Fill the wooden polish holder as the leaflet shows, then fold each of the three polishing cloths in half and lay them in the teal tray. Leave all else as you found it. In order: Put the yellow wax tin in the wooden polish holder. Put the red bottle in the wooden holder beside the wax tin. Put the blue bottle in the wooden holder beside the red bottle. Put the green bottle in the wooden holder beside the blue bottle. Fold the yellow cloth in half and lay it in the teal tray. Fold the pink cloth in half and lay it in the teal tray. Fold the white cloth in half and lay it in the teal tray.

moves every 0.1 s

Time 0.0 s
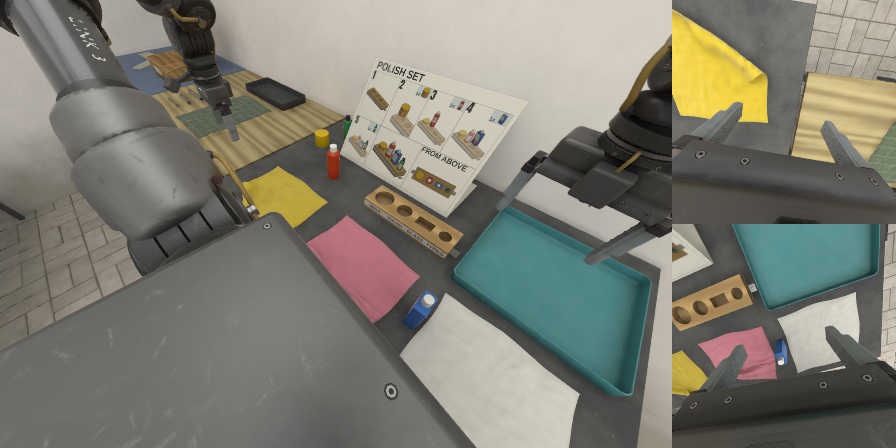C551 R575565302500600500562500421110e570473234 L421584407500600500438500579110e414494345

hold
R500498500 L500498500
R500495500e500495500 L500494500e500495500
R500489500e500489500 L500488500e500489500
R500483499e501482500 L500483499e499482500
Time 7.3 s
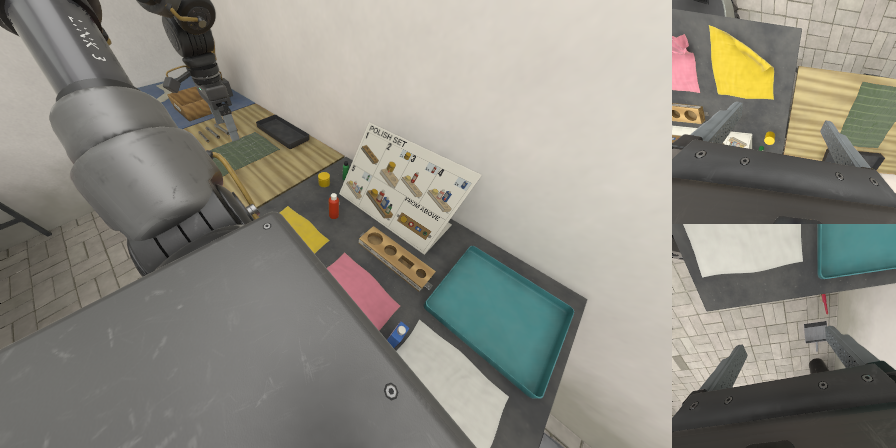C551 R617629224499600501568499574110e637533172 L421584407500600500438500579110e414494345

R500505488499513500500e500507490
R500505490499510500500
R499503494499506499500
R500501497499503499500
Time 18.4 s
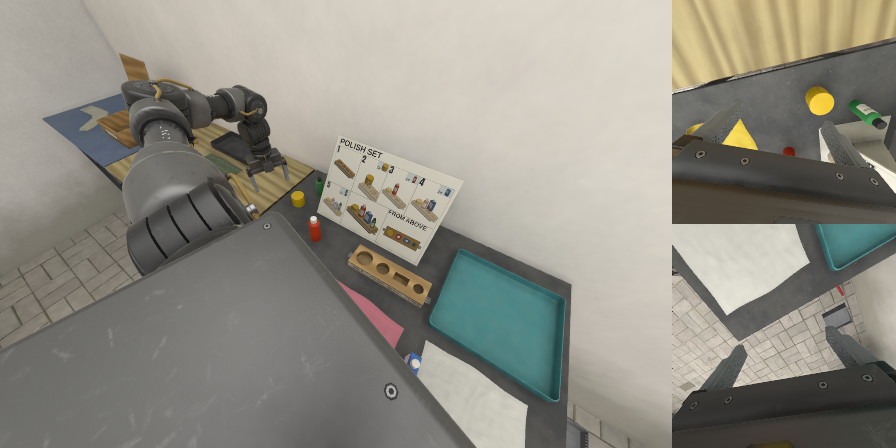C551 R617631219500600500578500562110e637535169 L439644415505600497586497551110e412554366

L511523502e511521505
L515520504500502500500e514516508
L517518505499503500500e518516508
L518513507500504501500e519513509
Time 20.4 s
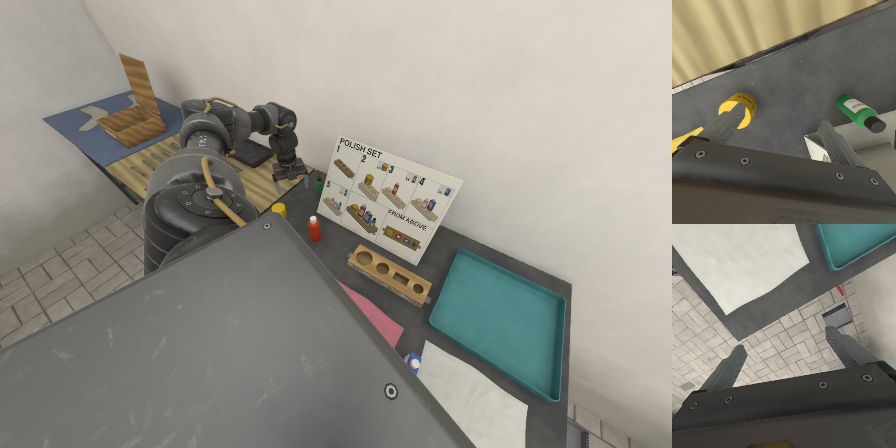C551 R617631219500600500578500562110e637535169 L455658421500600500592500539095e427564373

L477527476
L485528482
L492525491
L501500500
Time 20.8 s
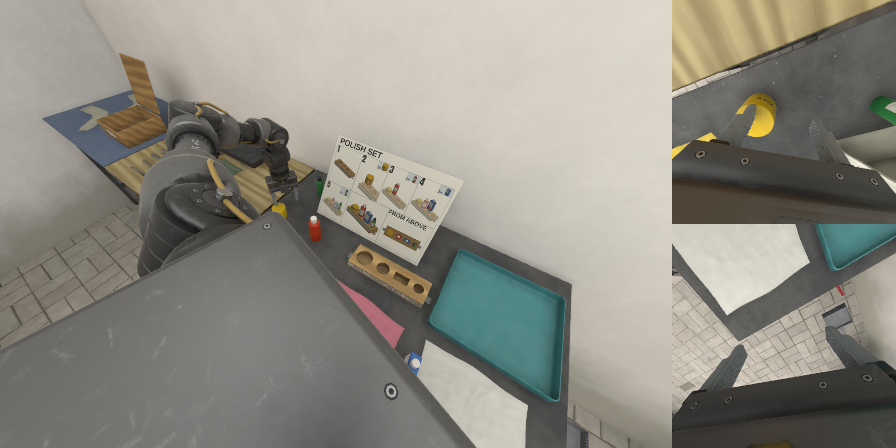C550 R617631219500600500578500562110e637535169 L449665415499600500592501539075e422564371

hold
hold
hold
hold
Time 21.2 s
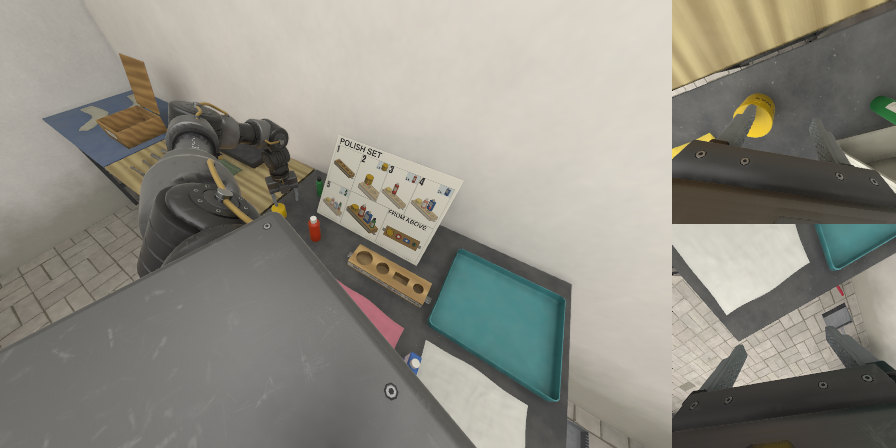C551 R617631219500600500578500562110e637535169 L449665415500600500592500539075e422564371

hold
L499492500500500500469
L497484498500500500491
L489483490
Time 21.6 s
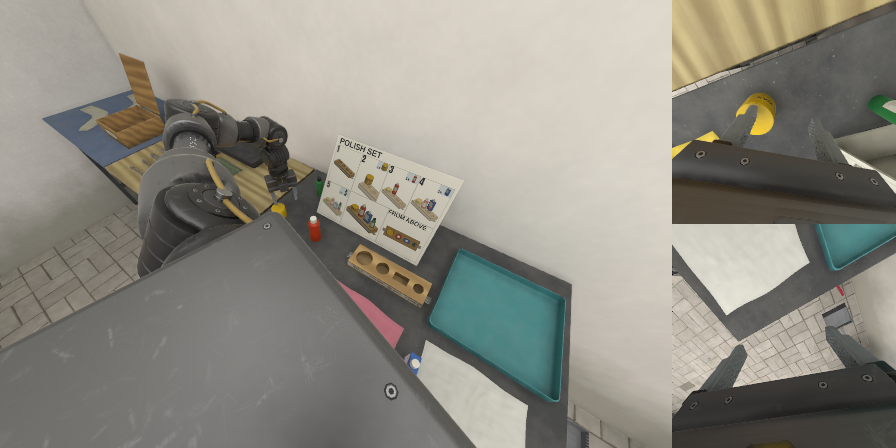C551 R617631219500600500578500562110e637535169 L448663414500600500592500539064e420562370

L482488481500500500511
L481494480
L486497485
L493500493
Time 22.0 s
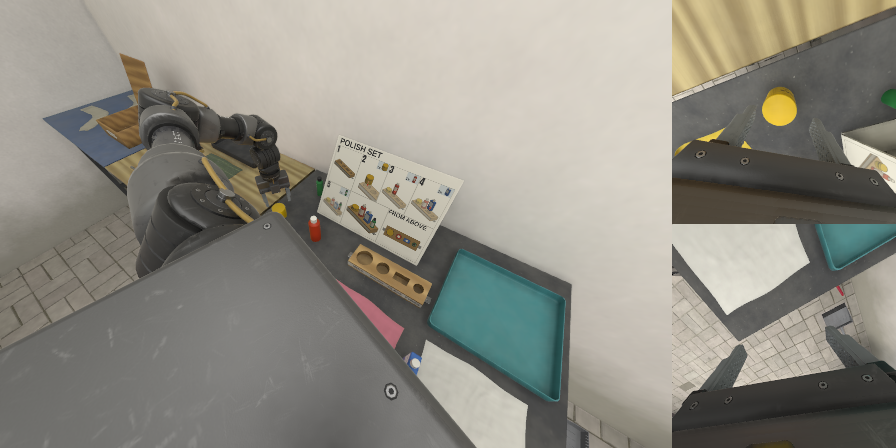C550 R617631219500600500578500562110e637535169 L443659409500600500592500539075e413556367

L497500498
hold
L499500499
hold
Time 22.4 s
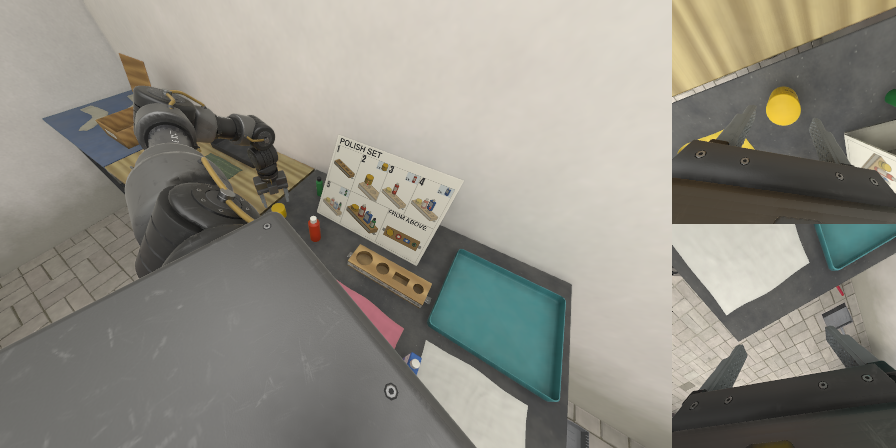C551 R617631219500600500578500562110e637535169 L441659407500600500592500539075e412555366

hold
hold
hold
L500507500
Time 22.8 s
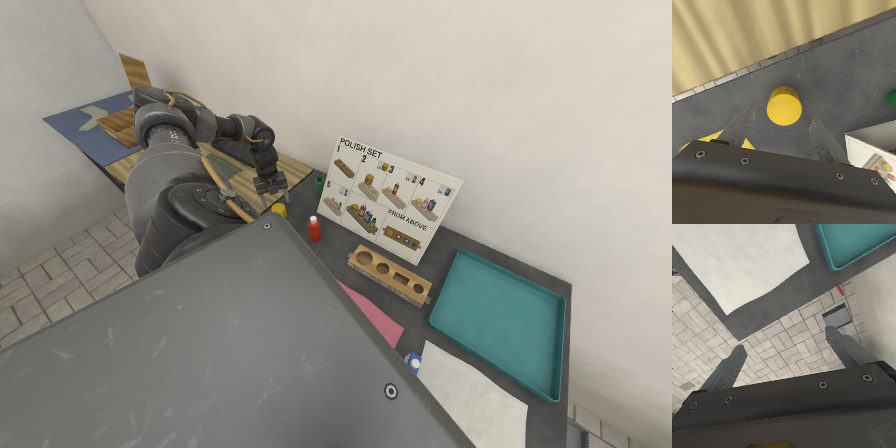C551 R617631219500600500578500562110e637535169 L441660407500600500592500539075e412555366

L500514500
L500521499
L501523500
L500521500
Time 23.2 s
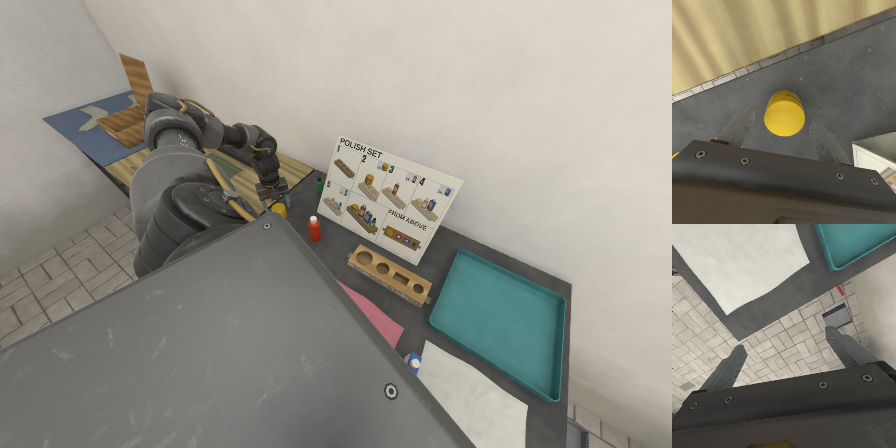C551 R617631219500600500578500562110e637535169 L441668407500600500592501539075e414559367

L500516500
hold
L500503499
hold
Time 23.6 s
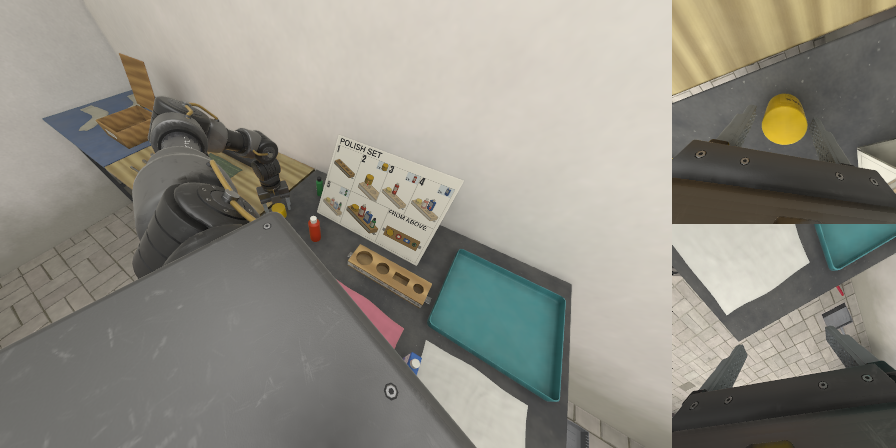C551 R617631219500600500578500562110e637535169 L441671407500600500592500539075e416561368

L500500500500500500469
hold
hold
hold
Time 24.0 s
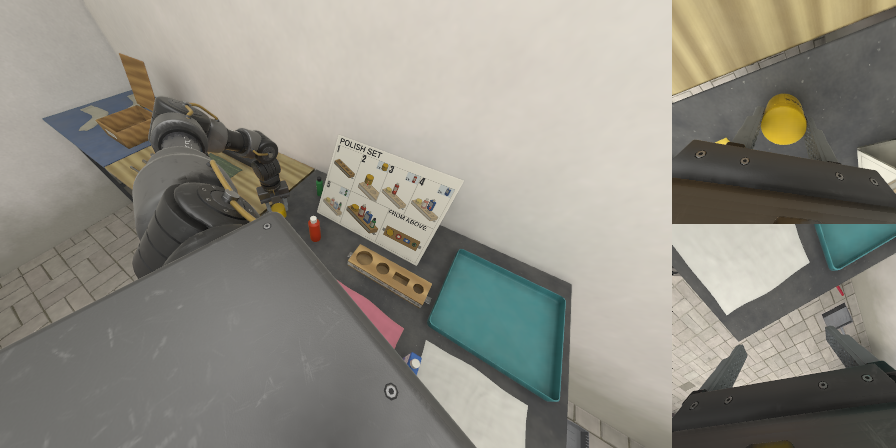C551 R617631219500600500578500562110e637535169 L441671407500600500592500539053e416561368

hold
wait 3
L501490499500500499500
L504480498
L514472496
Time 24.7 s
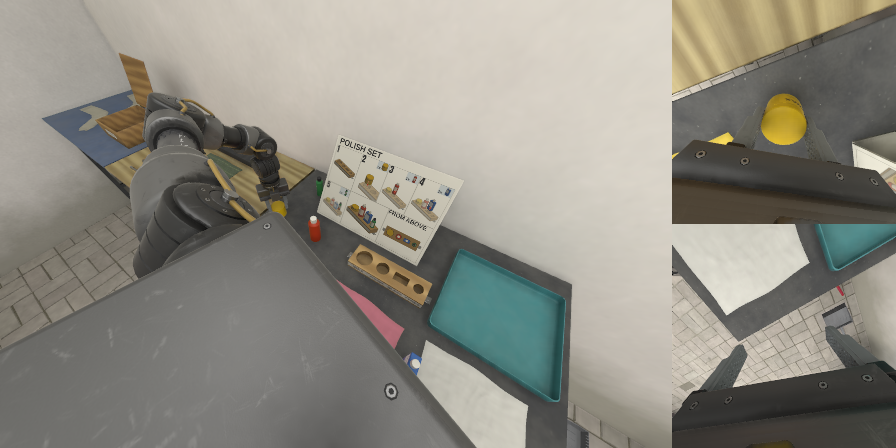C551 R617631219500600500578500562110e637535169 L442666406500600500592500539053e414559367

L527470492
L542473489
L550478487
L555482486500499500500
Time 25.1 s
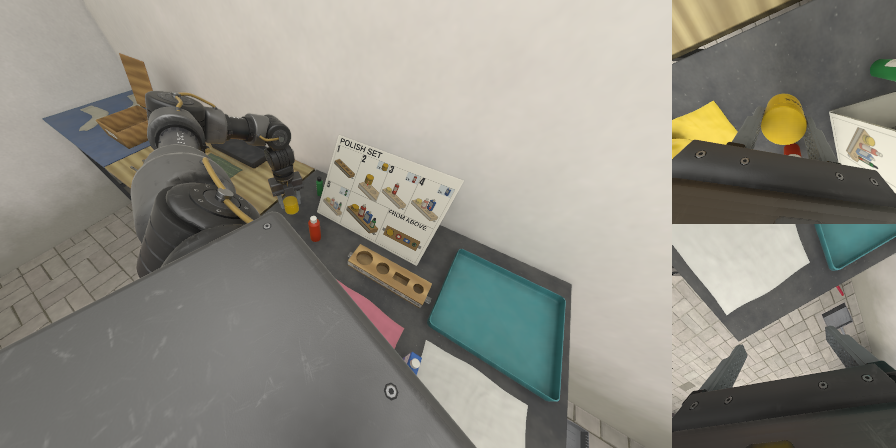C551 R617631219500600500578500562110e637535169 L458656402500600500592500539053e416558368

L554483486
L555483485
L554483484
L553485482500499500500e535507514
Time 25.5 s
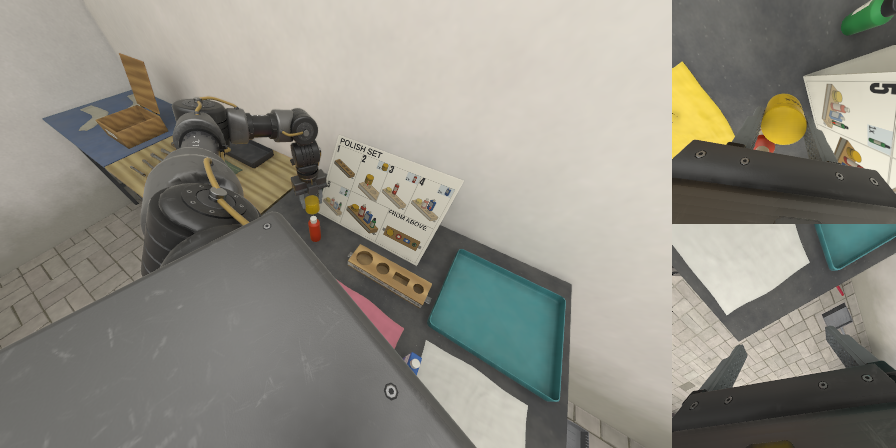C551 R617631219500600500578500562110e637535169 L480650396501600500592499540053e426563373

L552488478e537501514
L549493471e537496513
L545498464499499500500e535495511
L541503458e537494510
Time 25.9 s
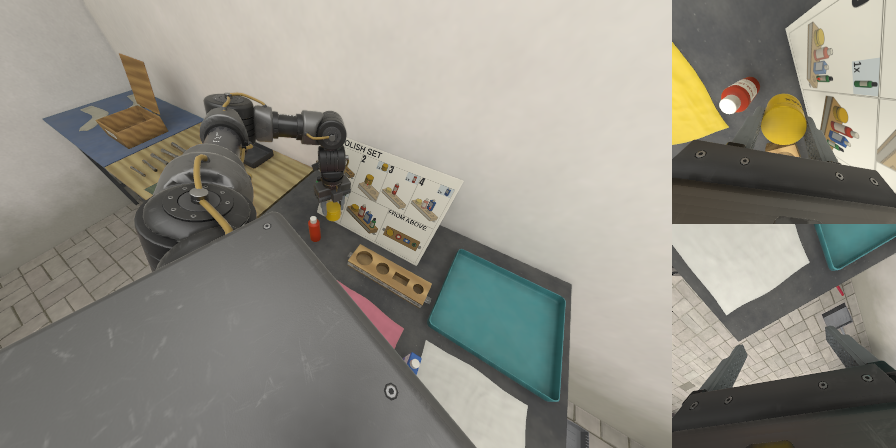C551 R617631219500600500578500562110e637535169 L499648384500600500591499542053e440562378

L537506456e539493509
L535508454e541491508
L534508454500499500500e547491506
L534508454e551496503
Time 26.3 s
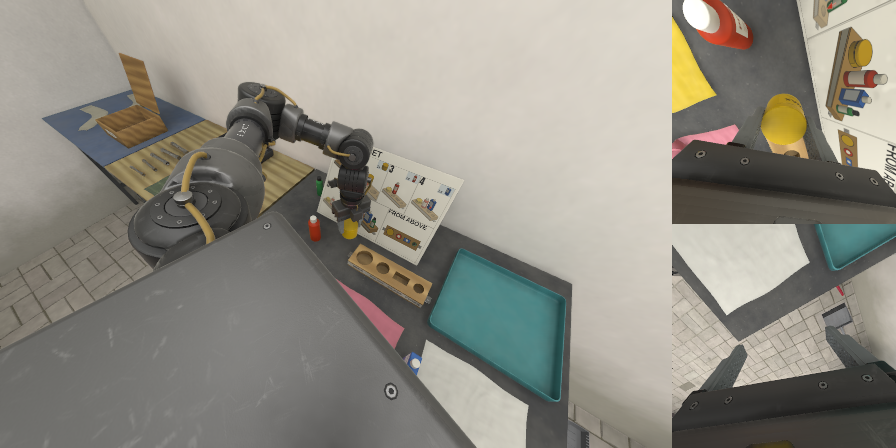C551 R617630219500600500578500562110e637535169 L512650369500600501591499542053e457559381

L533509455e551501500
L528512461e544510497
L522513470e534512496
L513515482
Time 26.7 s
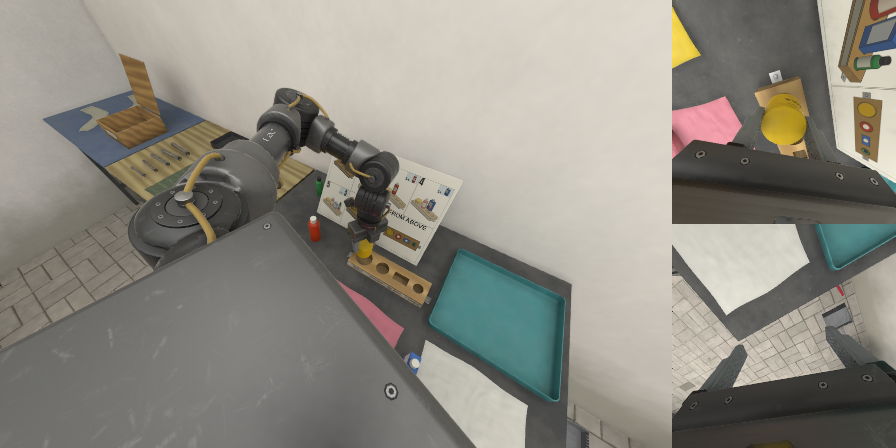C550 R617631219500600500578500562110e637535169 L524656352500600500591500542053e475562381

L506514492500499500500
L501510498
hold
L500501500
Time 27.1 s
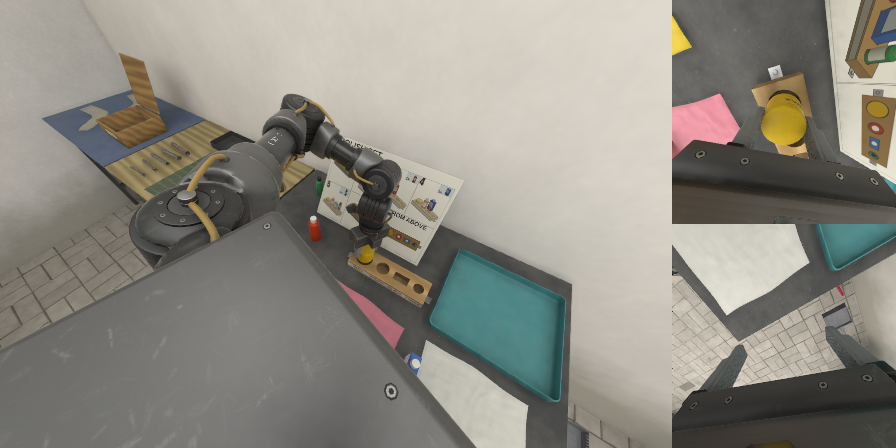C551 R617631219500600500578500562110e637535169 L525659351500600501590500543053e478565380

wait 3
L500500500
L500502500
L500504500
L500506500
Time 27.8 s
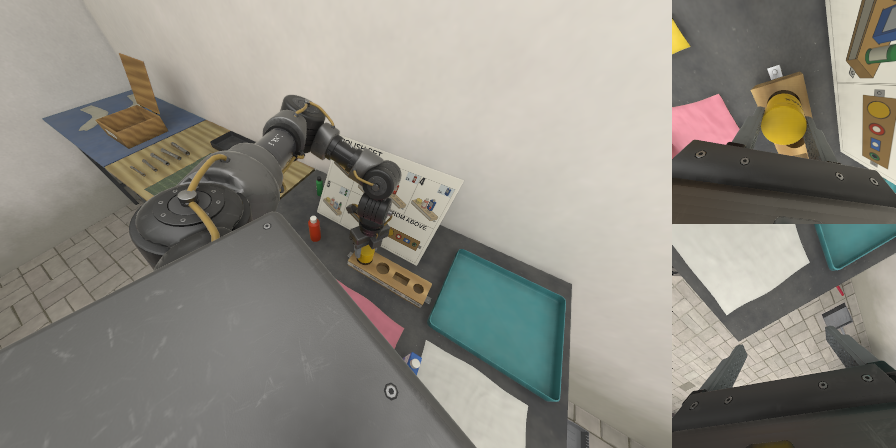C551 R617631219500600500578500562110e637535169 L525660351500600500590500543053e478565380

L500506500
L500506500
L500505500
L500506500
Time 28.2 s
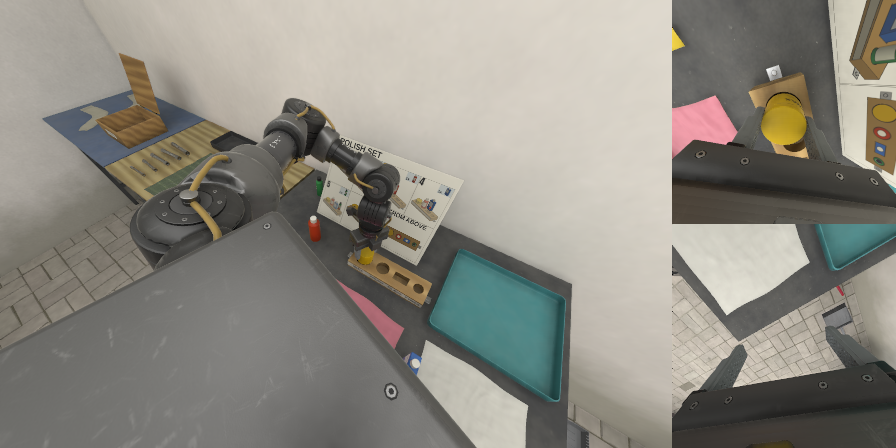C551 R617631219500600500578500562110e637535169 L525663351500600500590500543053e479567379

L500506500
L499506500
L499505500
L500505500
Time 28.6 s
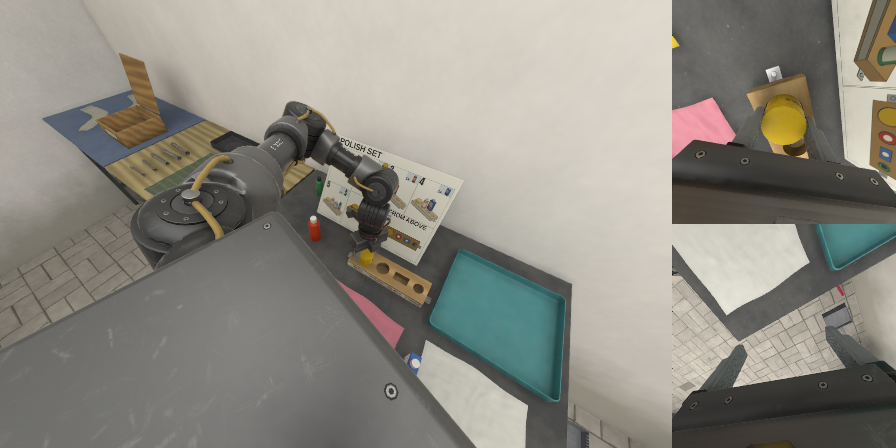C551 R617631219500600500578500562110e637535169 L525665351500600500590500543053e478569379

L500506500
L500506500
L500506500
L500506500
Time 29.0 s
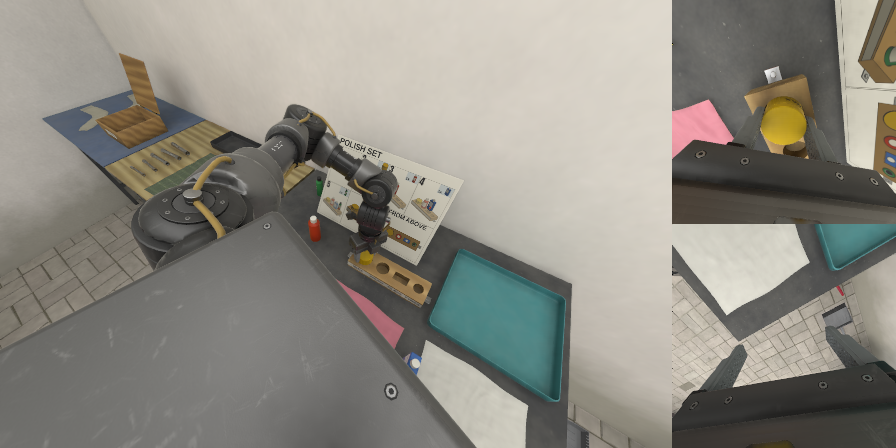C551 R617631219500600500578500562110e637535169 L525668351500600500590500543053e479570379

L500506500
L500500500
hold
hold
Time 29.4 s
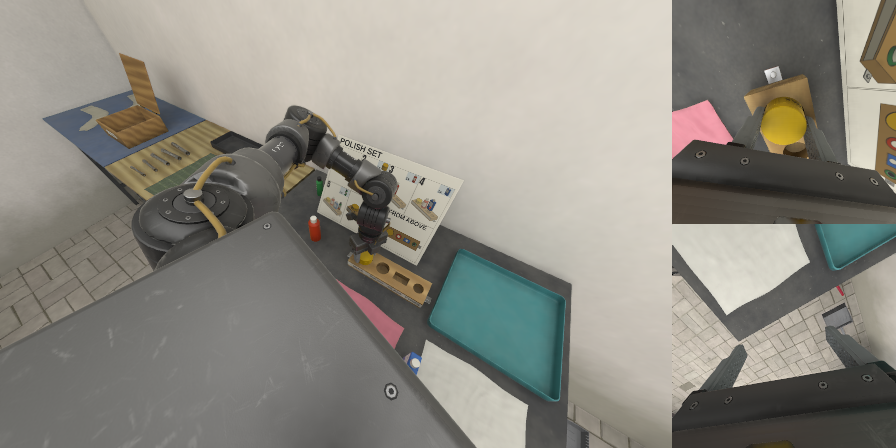C550 R617631219500600500578500562110e637535169 L525668351500600500590500543053e479571379

hold
hold
hold
L500500500500500500516
hold
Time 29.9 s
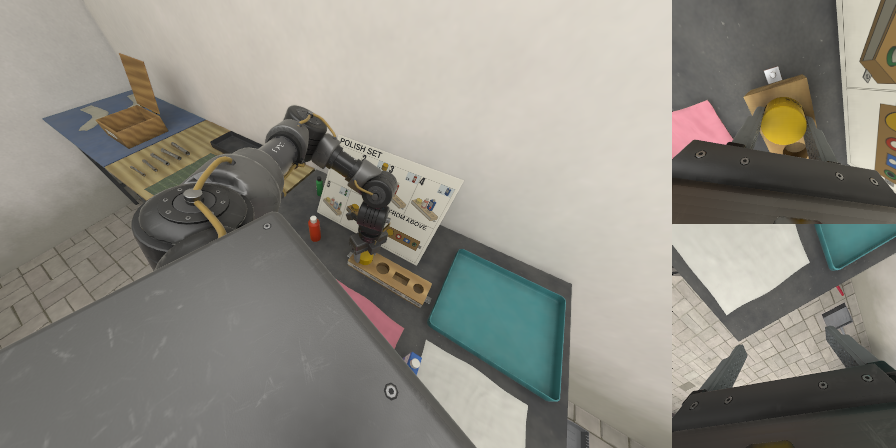C551 R617631219500600500578500562110e637535169 L525668351500600500590500543053e479571379

hold
L500500500500500499500
L499499500
L499492500
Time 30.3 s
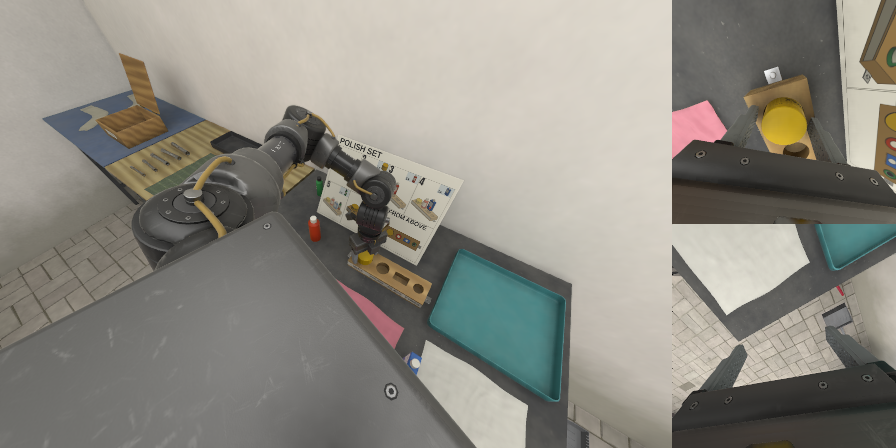C551 R617631219500600500578500562110e637535169 L525668351501600500590499543069e478571379

L499484500
L497474502500503500500
L491468505500507500497
L479468512500516500500
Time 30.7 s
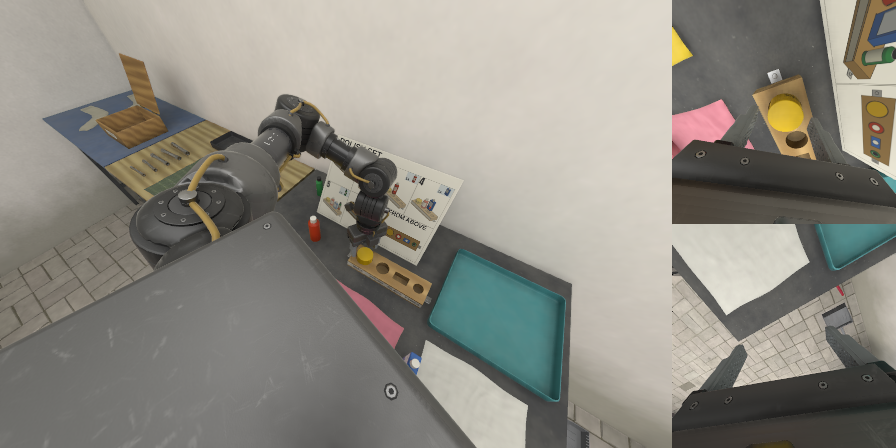C551 R617631219500600500578500562110e637535169 L522657353501600500593499537069e475565380

L467474519500524501500
L459478523500529501500
L457479525500531500497
L457481525499532500500
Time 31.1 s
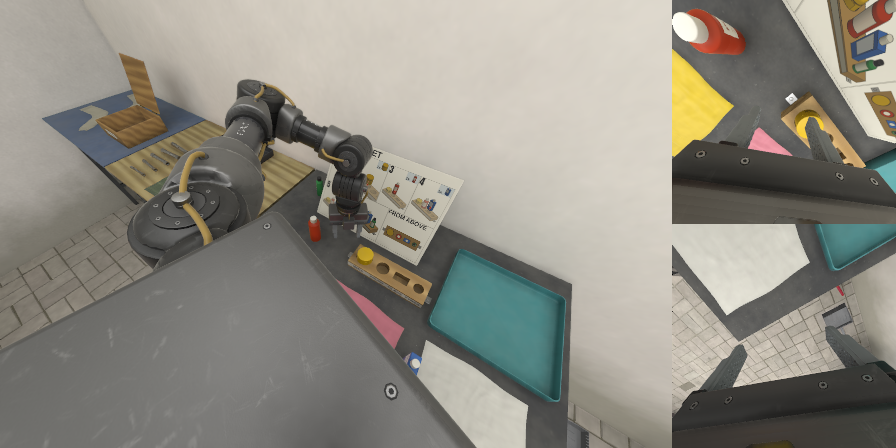C551 R617631219500600500578500562110e637535169 L507648362501600500600499498063e457558381

L458482525500532500500
L459484525500532500500
L459486526500531500500
L461490524500528500500
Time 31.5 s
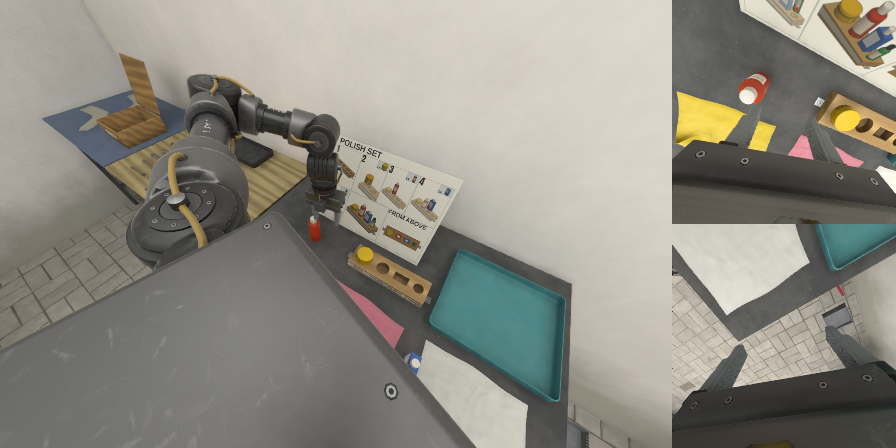C551 R617631219500600500578500562110e637535169 L492643371501600500592499461063e435553378

L465493522500524500500
L475496517500519501500
L484498511500513501500
L492499506500507500500
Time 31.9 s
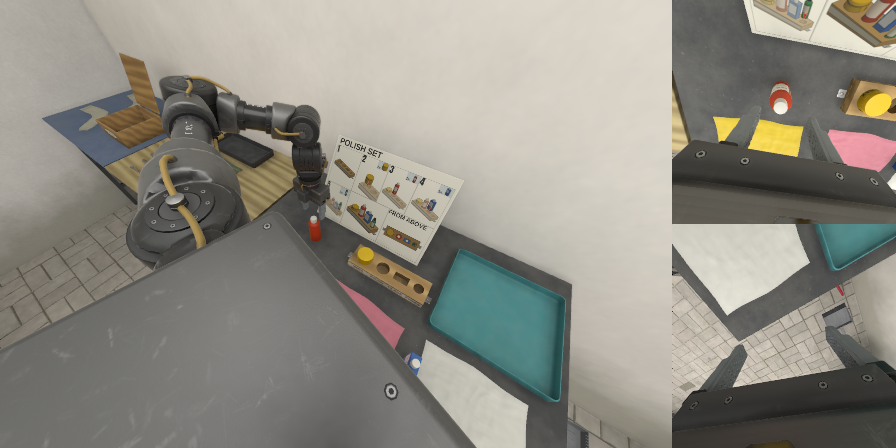C551 R617630219500600500578500562110e637535169 L481641378500600499578499438063e425553373

hold
L499500501
hold
hold
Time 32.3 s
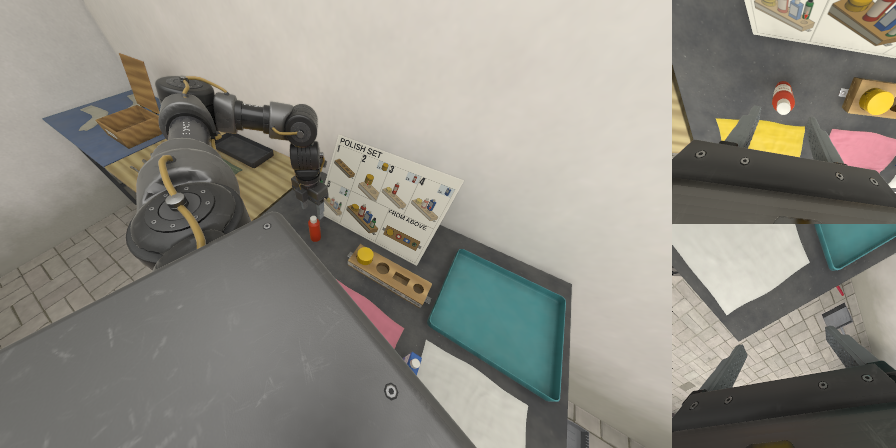C551 R617631219500600500578500562110e637535169 L480640378501600499577499436063e423552373

hold
L500508501501500501500
L499517501
L499528501501501501500e508504504
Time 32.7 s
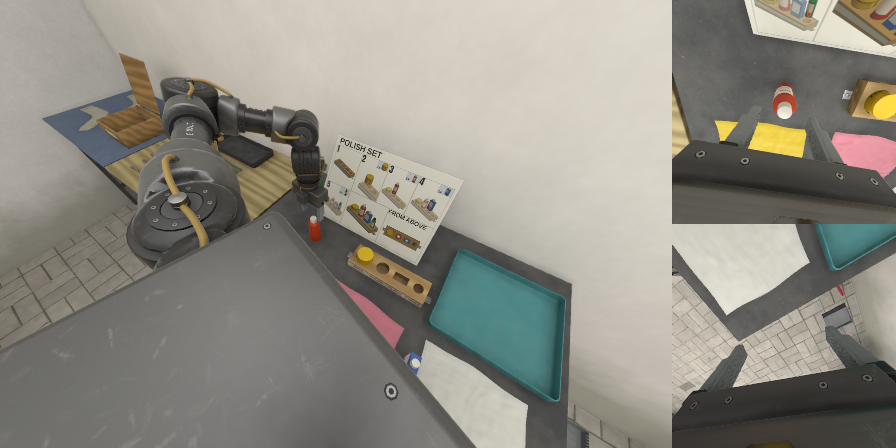C551 R617631219500600500578500562110e637535169 L480645379500600500577500436063e424553373

L500535501
L500534501
L500530500
L500522499
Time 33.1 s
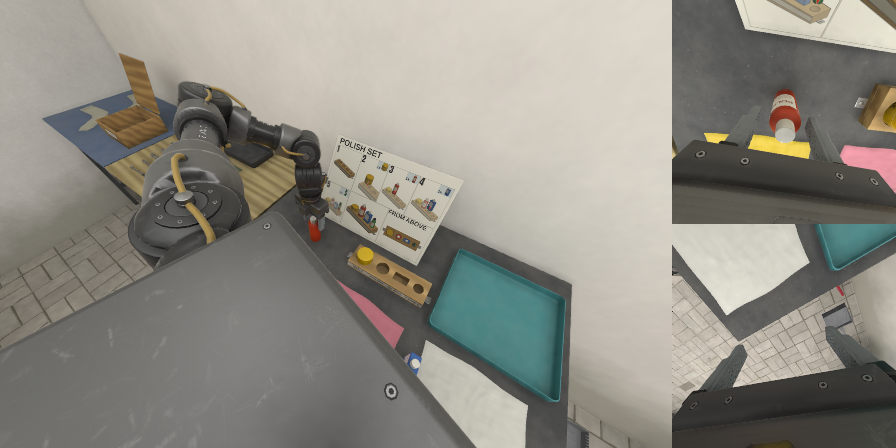C551 R617631219500600500578500562110e637535169 L480658379499600500576501435063e428556375

L500516499
L499509499
hold
L500500500
L500500500500500500471
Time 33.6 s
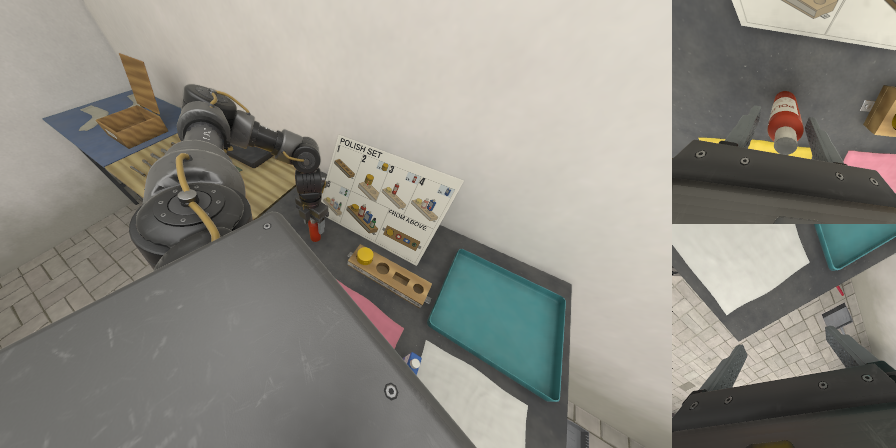C551 R617631219500600500578500562110e637535169 L480661379499600500576501435063e430558375

hold
L500500500
hold
hold
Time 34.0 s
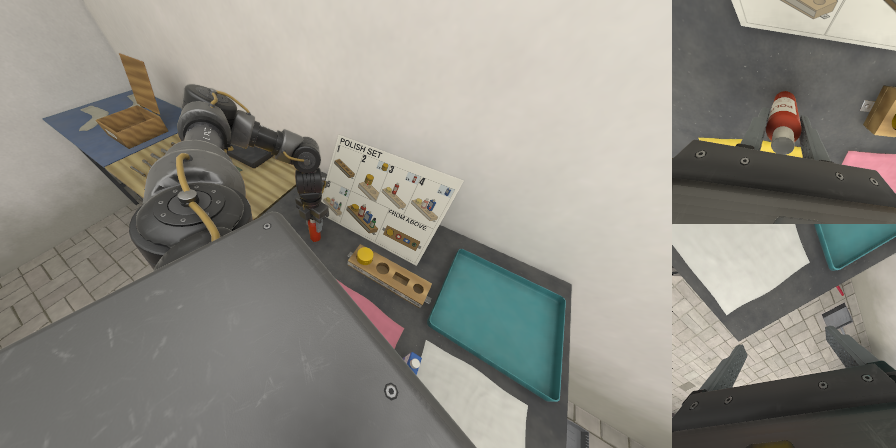C551 R617631219500600500578500562110e637535169 L480661379499600500576501435040e430558375

hold
L500500500500500500493
hold
L500500500500500500504
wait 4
L501491499500499499500
L502482498500498499500
L507474495500492499500
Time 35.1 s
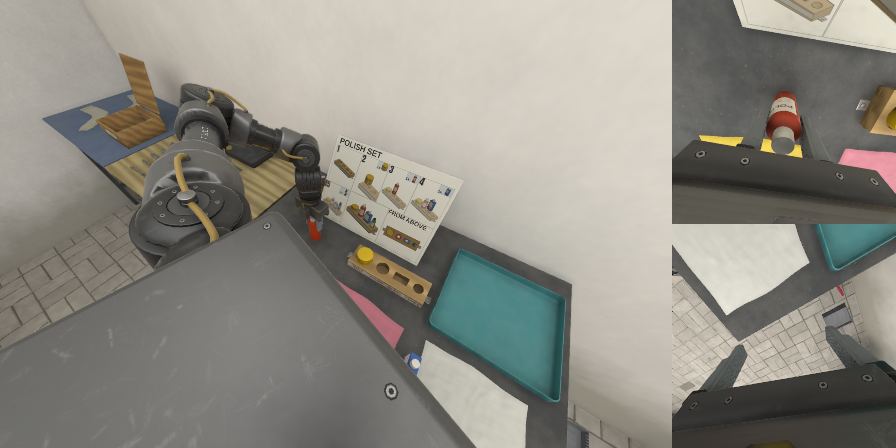C551 R617631219500600500578500562110e637535169 L480659379500600500577500436040e428557374

L514472491500484499500
L522476486500475500500
L529481483500469501500
L532485482500466501500e531496511
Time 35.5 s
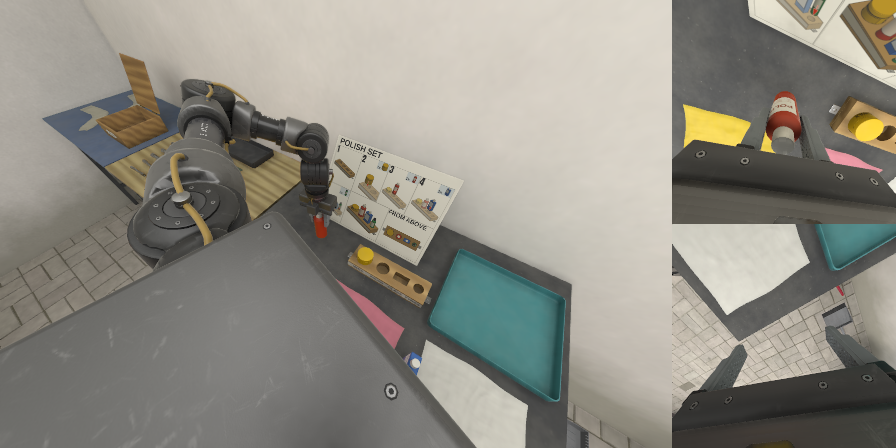C551 R617631219500600500578500562110e637535169 L488649374500600500593500462040e433555377

L532486481500464500500e533495510
L531487480500464500500e535495509
L531486479500464500500e537491509
L532485480500464500500e540483508
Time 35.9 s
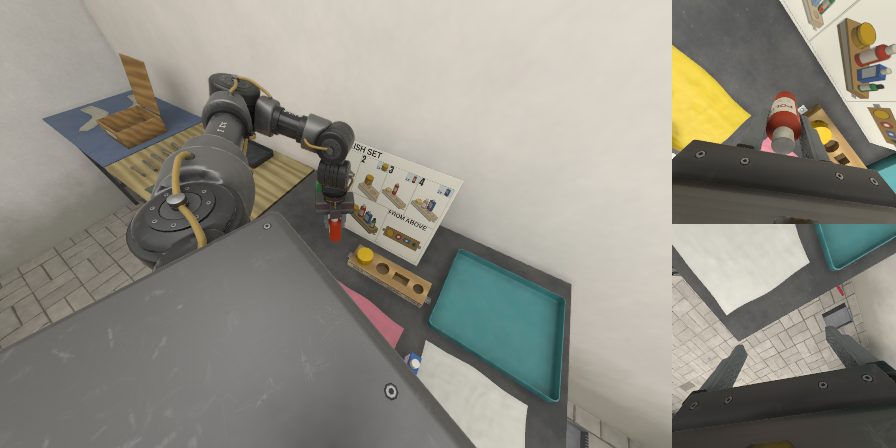C551 R617631219500600500578500562110e637535169 L499645367500600501600500504040e447553380

Re500500499 L531485481500464500500e541480505
L532485481500464500500e542483503
L531487480499464500500e541481501
L530488480499464500500e540483499
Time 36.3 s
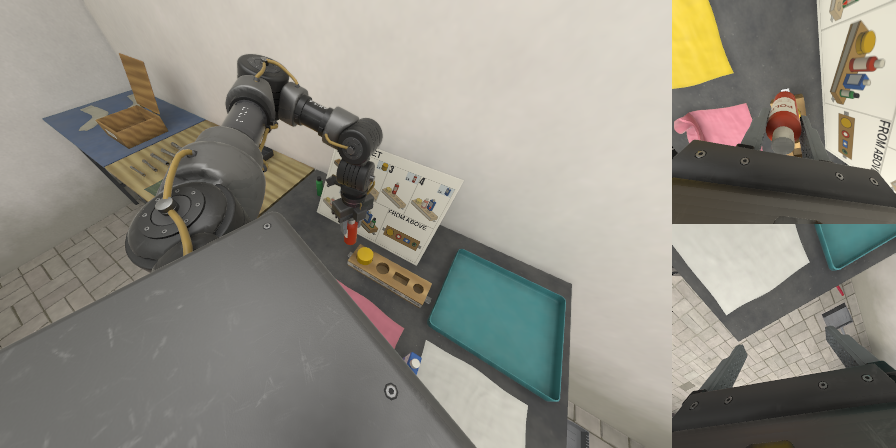C551 R617631219500600500578500562110e637535169 L513638359500600501583500556040e463546382

L529489481500464500500e538486498
L528493482500464500500e536496496
L529497482500464500500e535498496
L529504481500464500500e536503495
